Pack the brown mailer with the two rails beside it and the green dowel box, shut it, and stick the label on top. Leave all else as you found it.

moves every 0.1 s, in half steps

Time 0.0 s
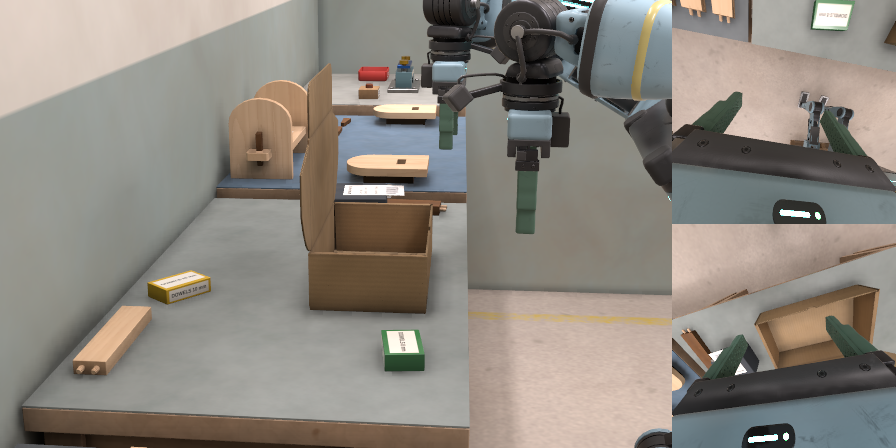C516 R545581654500600500482499402110e594548710 L555582536501600500518499598110e622541500

hold
R500494500e494508501 L500494500
R502478500e487510499 L502480500e499488496
R502464500e487502497 L502464500e499476494
R501452498500500502500e490490492 L502452500500500502500e500464498
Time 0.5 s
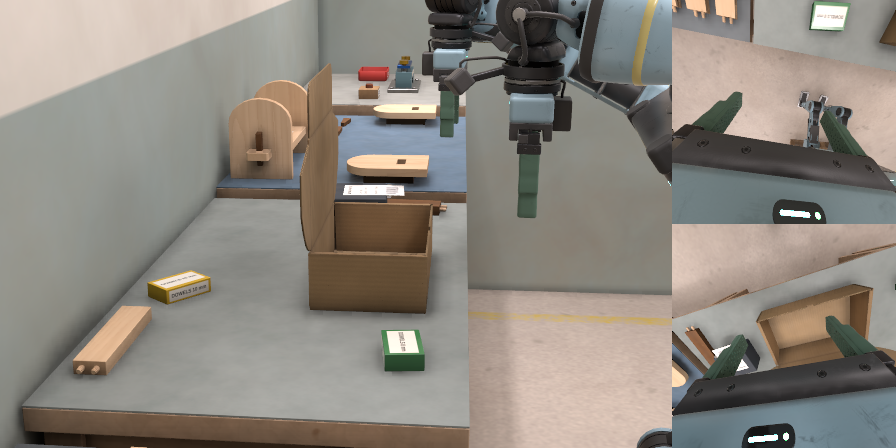C516 R545575654499600499482499402110e592549710 L555576536500600500518500598110e622538500

R501446498e493482487 L500446500e500458502
R500452500e495478489 L500452500e499460502
R498460500e498478492 L500462500e499462502
R498464500e498478492 L498464500e499464502
R498466500e498480492 L498466500e496464501
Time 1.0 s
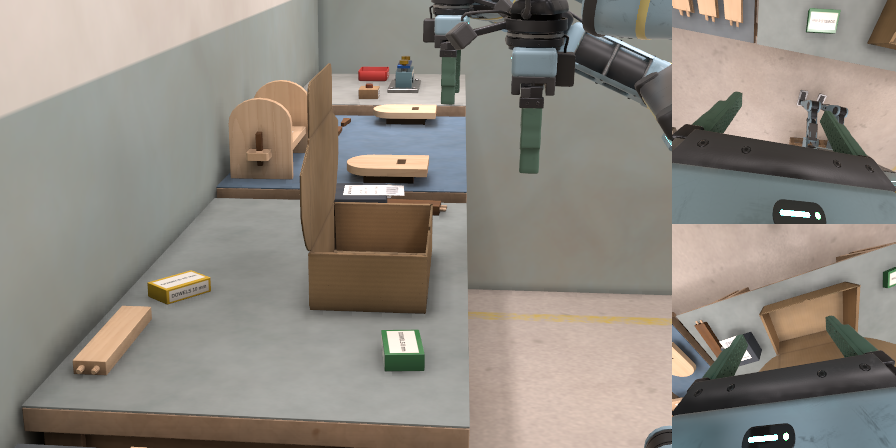C516 R545563654499600500482500402110e591543707 L555564536500600501518499598110e622527500

R498476500e497482497 L498474500e498466499
R498492500500500498500 L498490500500500498500e495482497
hold
hold
hold
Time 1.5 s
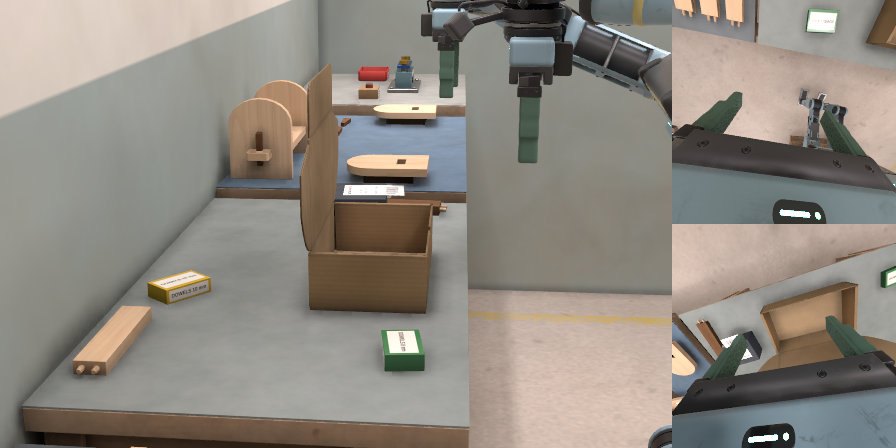C516 R545561654500600499482499402110e590541706 L555562536501600500518500598110e621523500

hold
B501500499
B507500491
B517500477
B530500460
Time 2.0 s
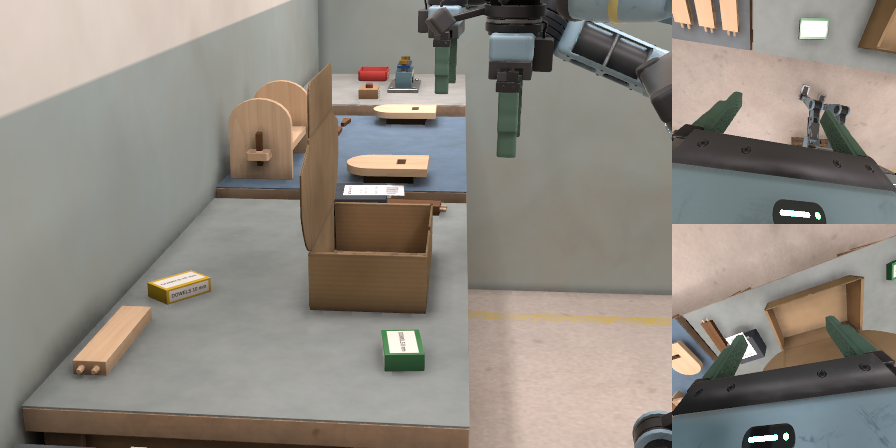C516 R543560661499600500477500403110e589540710 L547561542500600501522499597110e614523502

B541499447
B547499438
B550499433
B550498434
B547498439
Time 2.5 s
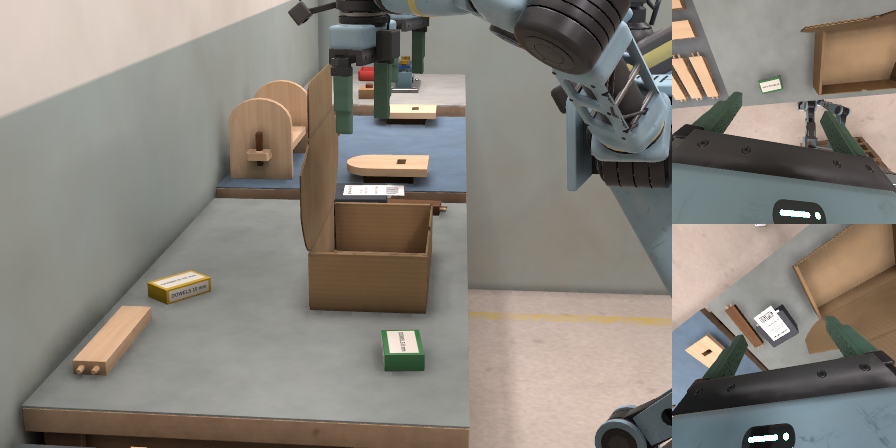C516 R529561698500600500454499411110e587540733 L505562582501600500545500589110e563522526

B539499448
B529500460
B517500476
hold
hold
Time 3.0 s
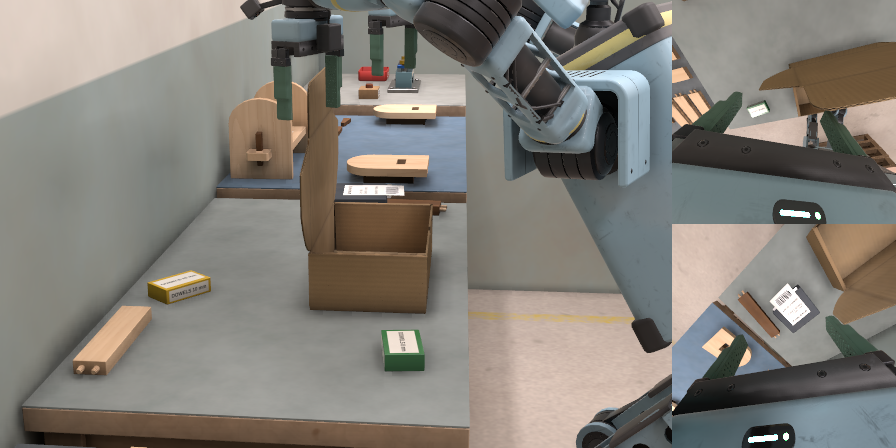C516 R527561715500600499445499416110e589540746 L491562602501600500554500584110e538522544

hold
hold
hold
hold
hold
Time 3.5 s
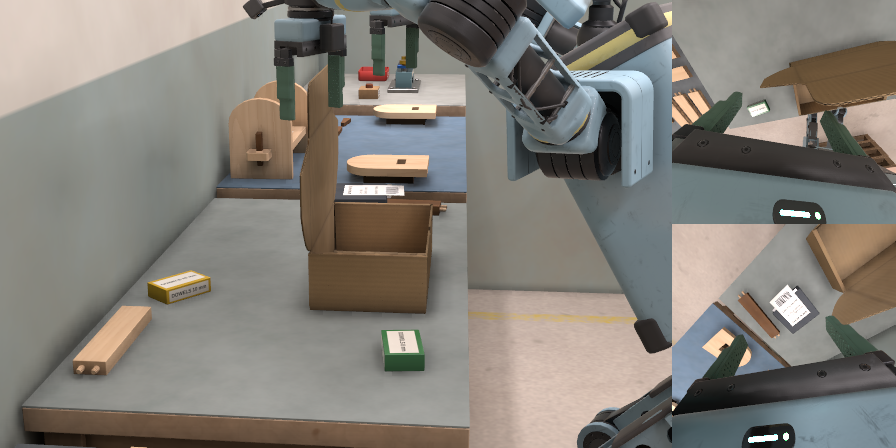C516 R527561715500600500446499416110e589540746 L491562602501600500554500584110e539523543

R505522513498524499500e519496520 L483526465500522498500
R509548529493550498500e539490540 L465554433500546494482
R511562536489560499500e548492550 L458568416500554492500
R514564538486564501495e549510556 L458570416500556494467e491562465
R516566539485566506500e548528560 L452574425497558497500e494548477
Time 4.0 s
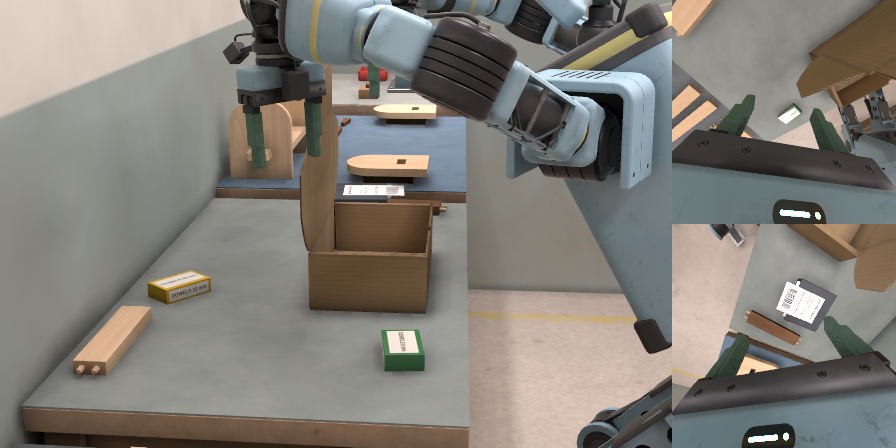C516 R530575723497600491413493452105e598540756 L482577583506600500584495554072e536537535

R514566540487566505493 L439576439495556503483
R512564540489566505500 L421578458496550507500
R512562538491566506496 L407576476496542507500
R511556534493566506500 L401572490498534509500
R510552532493566504496 L397566499500530510500
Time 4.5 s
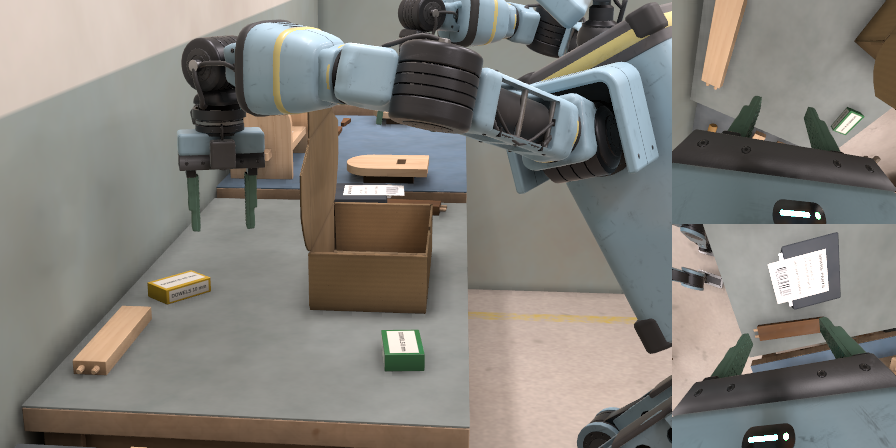C516 R533591732486598488401487507094e610549769 L462596575500600496598500518061e528543538

R505546530490566502500e537512524 L395566501502526510500
R504540526488566503500 L394566506502524508500
R501534522486566503500 L395566510502522510500
R501534520486564503500 L400564513502522510500
R500530518488558503500 L410556512504520507500
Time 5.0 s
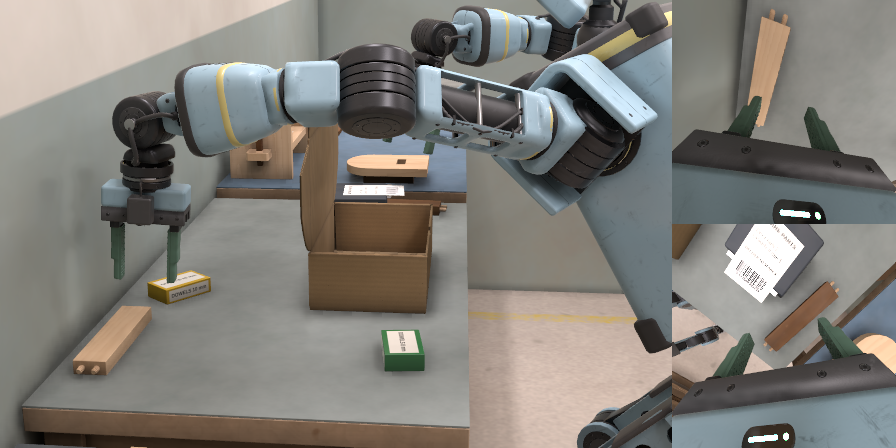C516 R534603740474596489429489569090e619553775 L432616576493600499600507494061e512547558

R500526516488554503500 L423550513504516507500
R500526515488556503500 L443540510504512507500
R500530516488560503500 L471520507
R500532518490564502500e509502504
R501534520492566502500e504498501
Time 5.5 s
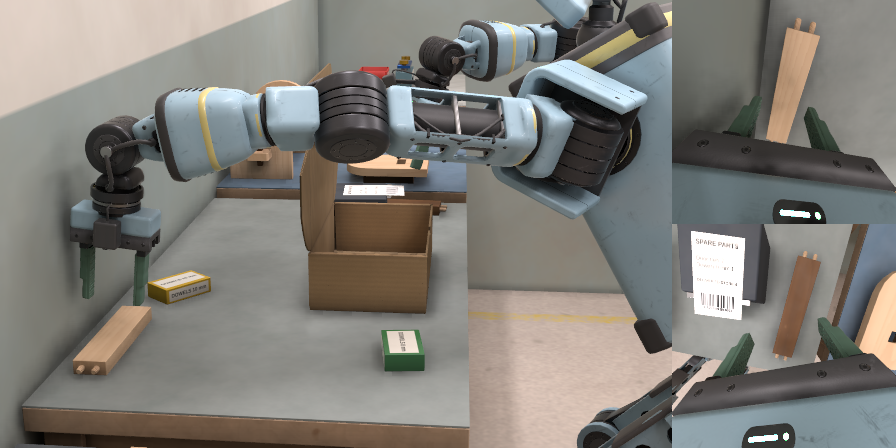C516 R534611745467594496478496597090e622556777 L422622577490599502599510487061e504557571

R499540519492566502500
R498552517494562501500
R499548511497548503500
R499524504499524502500
R502506501
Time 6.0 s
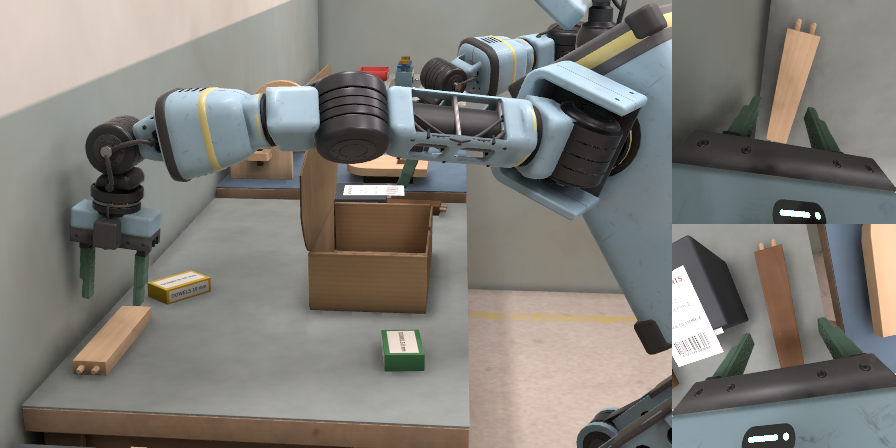C516 R534621748466594506519500598090e621559777 L422622577489599502599511487061e504557571

hold
R500500500
R498510499500500500492
R498530499
R495544497500502500491
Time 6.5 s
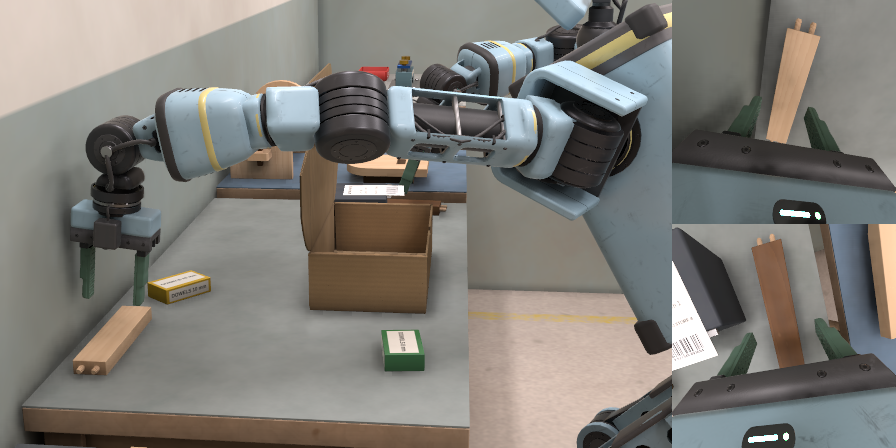C516 R534624748466594506519500598082e621560777 L422622577489599502599511487061e504557571

R493548498
R495544497500502500495
R500534498e493508498
R500520500
R500510500
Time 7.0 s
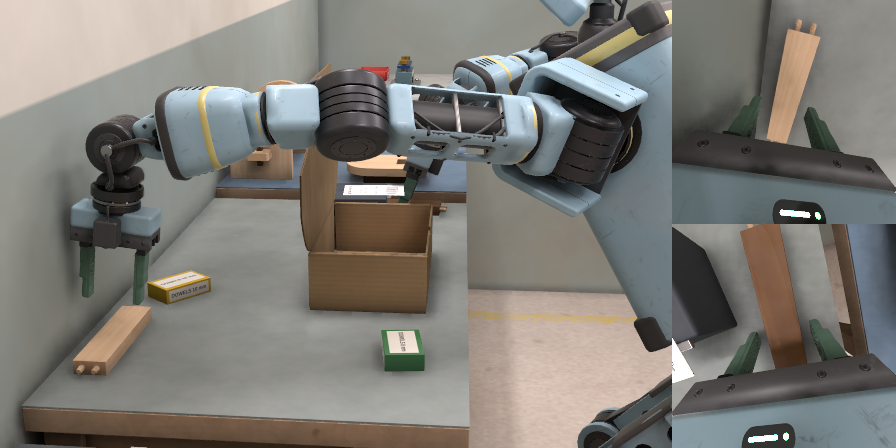C516 R533633747466594507520500598069e618564776 L422622577489599502599511487061e504557571

hold
hold
R500498500500500500484 L500500500
hold
hold
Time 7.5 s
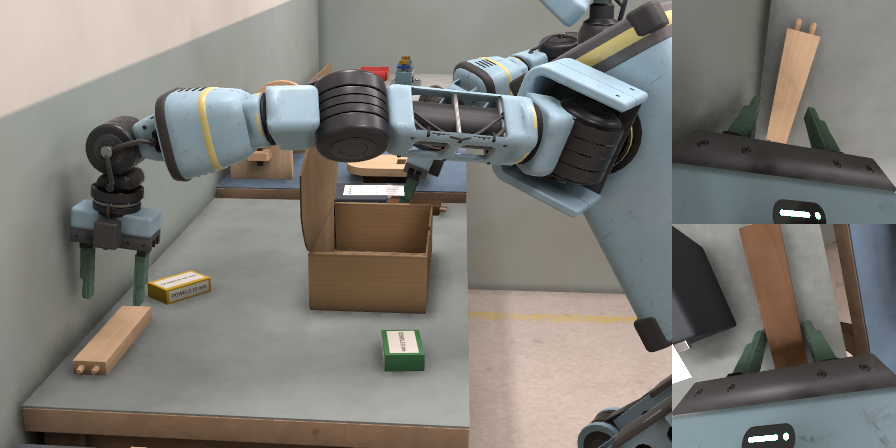C516 R533634747466594507520500598053e618564776 L422622577489599502599511487061e504557571

hold
R500500500500500500460
R500500500500500500460
R500500500500500500490
R500500500500500500490
R500500500500500500490
hold
R500496500
R500486500
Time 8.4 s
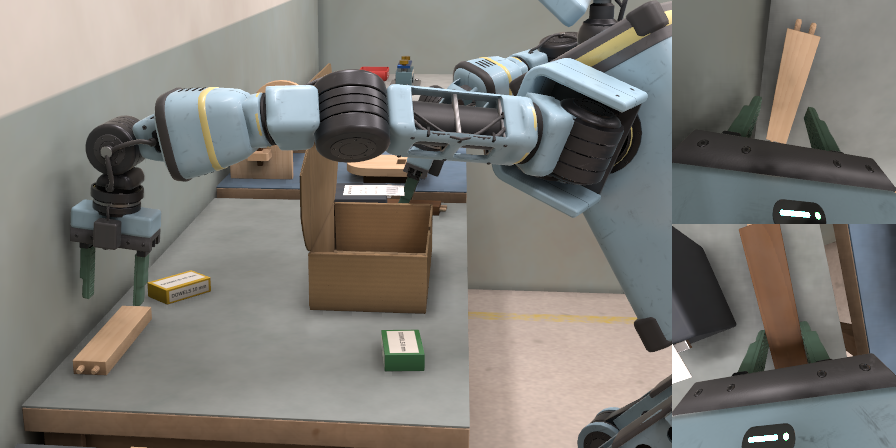C516 R533634747467594507520500598044e618564776 L422622577489599502599511487061e504557571

R498474500
R500464500
R500462500
R500470500
R500480500
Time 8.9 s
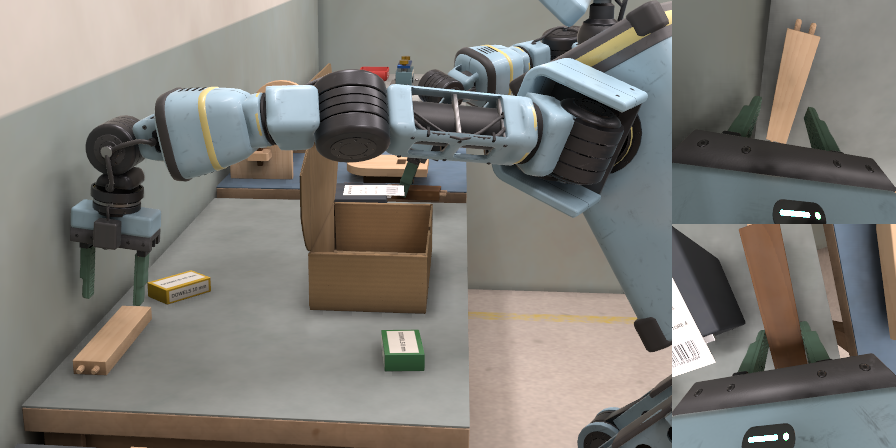C516 R533626747467594507520500598044e619561776 L422622577489599502599511487061e504557571

hold
hold
hold
R502462493500494500500
R506424482500486500500
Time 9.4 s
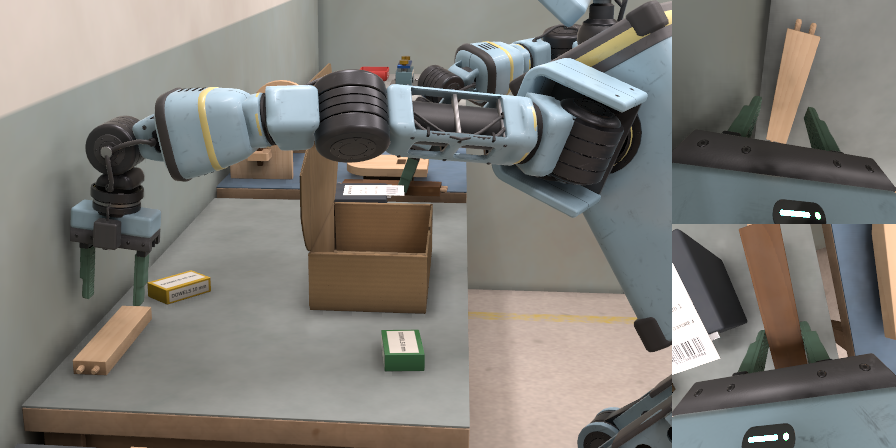C516 R533622747467594506519500598044e620559776 L422622577489599502599511487061e504557571

R513406460500476500500e511452495
R519414437500468498500
R524428416500458498500
R527446401500452498500
R527466392500450498500
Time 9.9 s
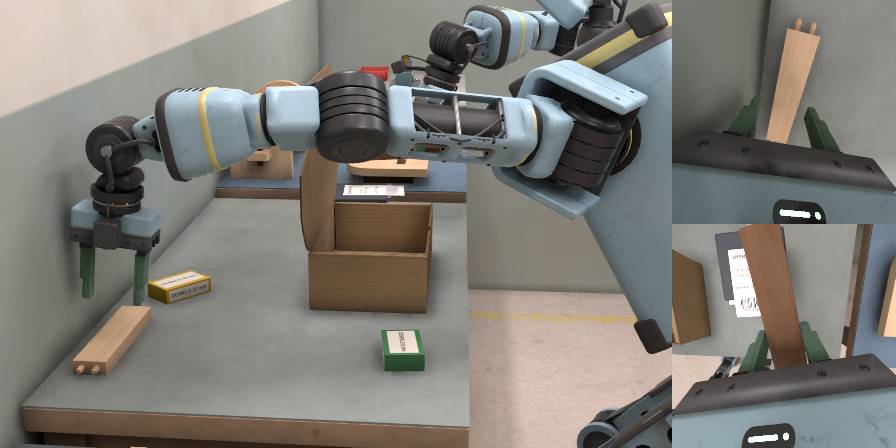C516 R538601728467594495485500599044e619549774 L422622577489599502599511487061e504557571

R522480389501448498500
R509490388501448498500e446484466
R497500389501448496500
R483508389501448496500
R472514389501448498500
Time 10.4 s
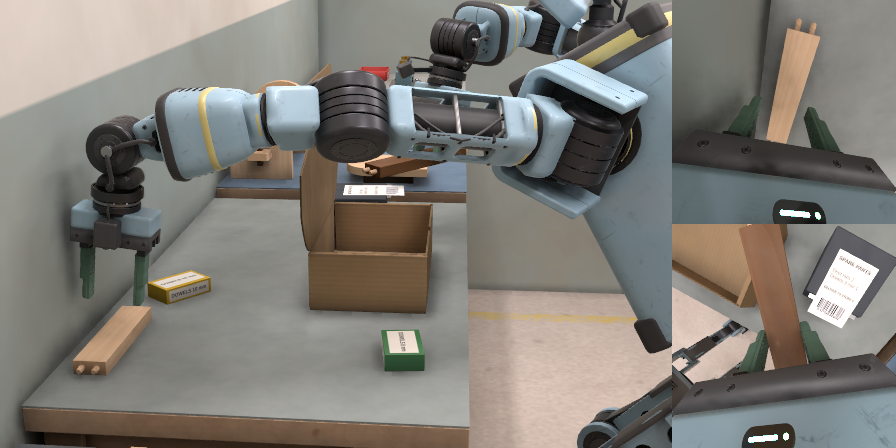C516 R540598700476596483443500582044e603547764 L422622577489599502599511487061e504557571

R461514392500452500500
R455514394498454500500
R449512395496454501500e429520421
R446514398495454503500
R442514401495454503500
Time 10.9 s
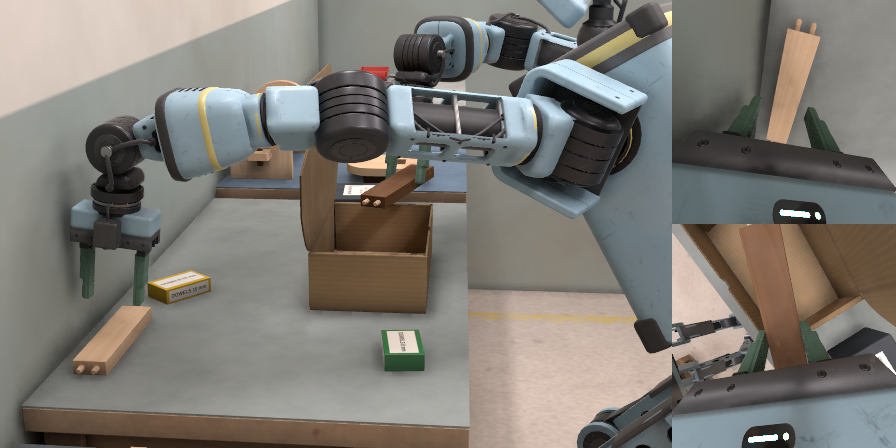C516 R528602671487596474412501548044e582553742 L422622577489599502599511487061e504557571

R443516405495456503500
R450524416495462503500
R459540434495468503500
R477566467497480503500
R492588492
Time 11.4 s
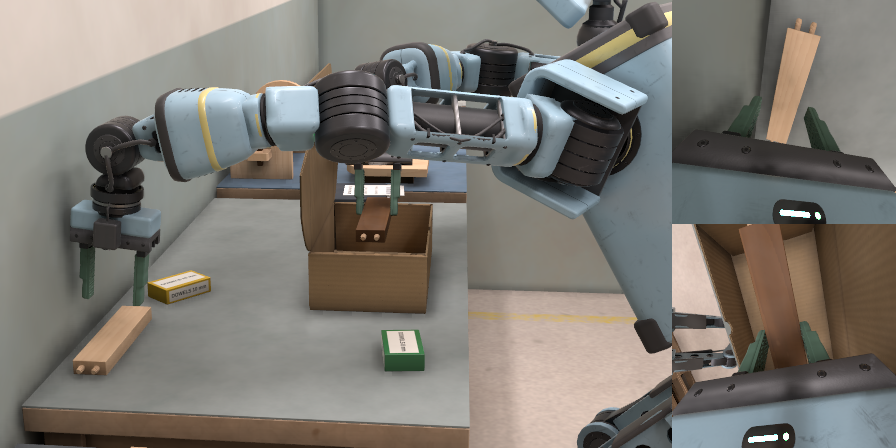C516 R515613648496594466401501512044e571564721 L422622577489599502599511487061e504557571

R499594502
R501586504
R499564502
R499540502
R500520502
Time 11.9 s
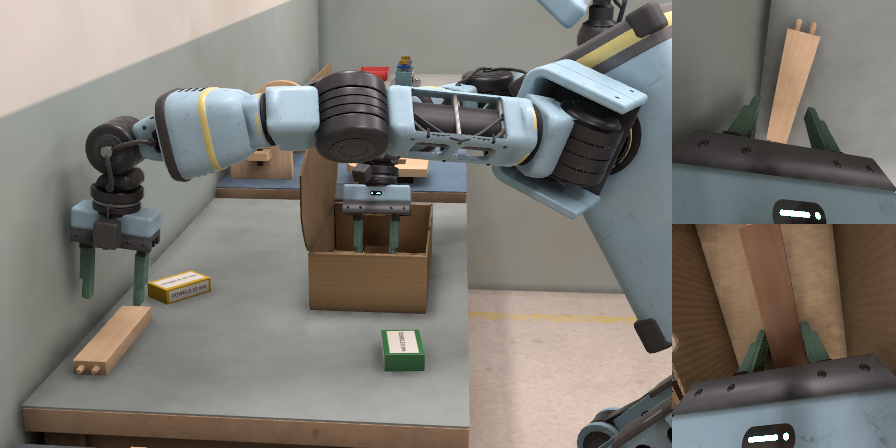C516 R515632648496594466401500512044e571575721 L422622577489599502599511487061e504557571

hold
hold
hold
R500502500500500500517 L502522500
R500498500 L502542500
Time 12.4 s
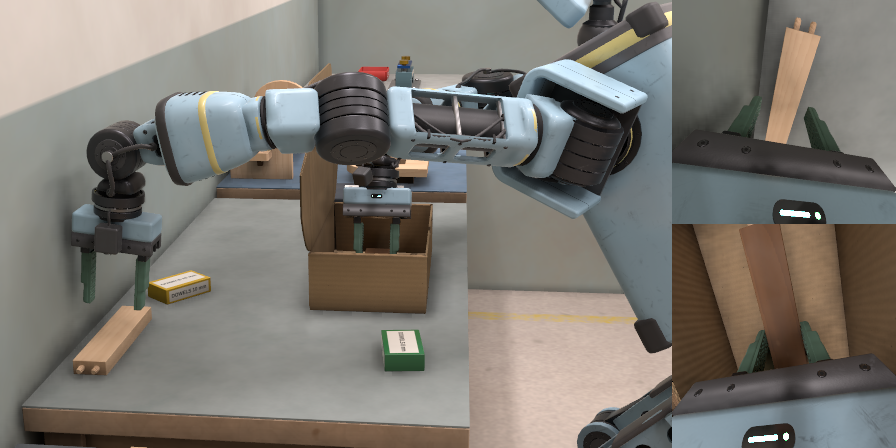C516 R515634648496594466401500512052e571575721 L423625577490599502599511487061e504558571

R500482500 L502552500
R500458500 L502548501500498500500
R500428500 L502538501
R500404500e502440501 L502526500500500500492
R501396504502500500500 L500514500
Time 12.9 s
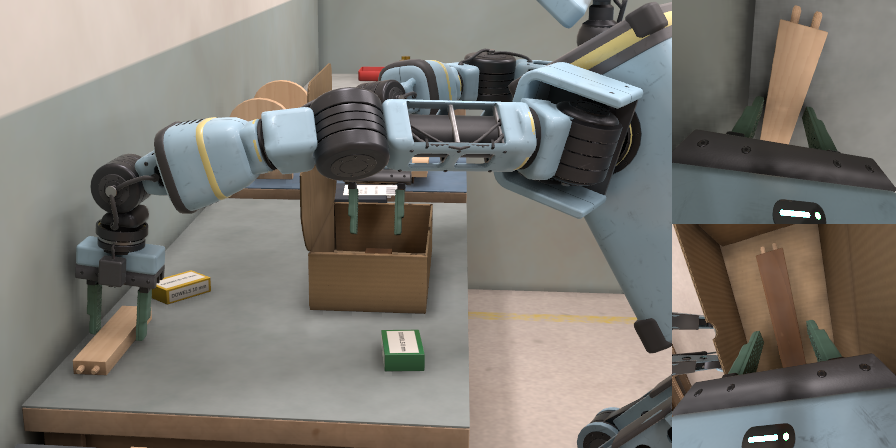C516 R515616648496594466401500512061e571567722 L423636577490599502599510488053e504563571

R508402515504502499500 L500506500500500500460
R525434551508502498500 L500500500500500500460
R543466590510502498500 L500500500500500500490
R552482609512502497500 L500500500500500500490
R552484611512502497500 L500498500500500500490
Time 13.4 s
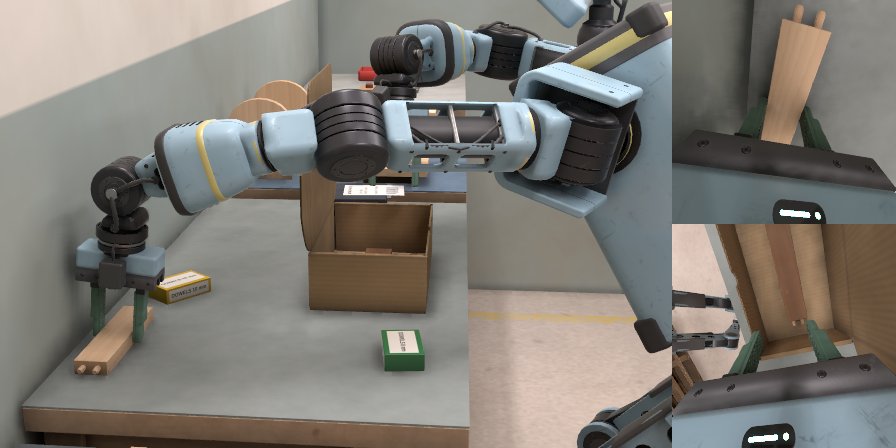C516 R523603665496596473401500514061e578556736 L423636577490599502599510488046e504563571

R554484608512502497500 L500488500
R554484608512502497500 L500478500
R554484610512504497500e561476571 L500466500
R552484611514504497500 L500460500
R552484611516502496500 L500464500
